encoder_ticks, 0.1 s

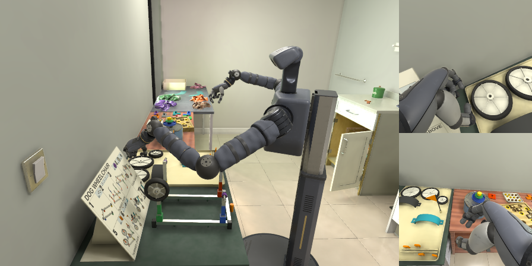R joints 117 82 -104 105 111 -58 26, 511 -331 1126, -5 50 -87, 100 9 0, 27, tips 15 25 125, 24 68 125, 6 67 125, -10 40 66, -22 39 60. L joints 53 41 -37 81 43 -68 50, 701 309 970, 16 -31 -94, -92 -38 -4, 20, tips 17 -23 106, 17 -72 107, 6 -44 75, -10 -40 66, -21 -39 60. Torso joints 694. Base. Camera -15 1279 1523, 35 -87 -35, -93 -37 1
3384,2981,869,3238,3305,1391,2338,27,15,25,125,24,68,125,6,67,125,-10,40,66,-22,39,60,2653,2516,1629,2965,2536,1275,2619,20,17,-23,106,17,-72,107,6,-44,75,-10,-40,66,-21,-39,60,694,0,0,2048

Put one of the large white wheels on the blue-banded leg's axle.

3383,2981,869,3238,3306,1391,2337,28,15,25,125,24,68,125,6,67,125,-10,40,66,-21,39,60,2688,2428,1561,2867,2431,1262,2631,20,17,-22,106,17,-72,107,6,-44,75,-10,-40,67,-20,-39,59,694,0,0,2048
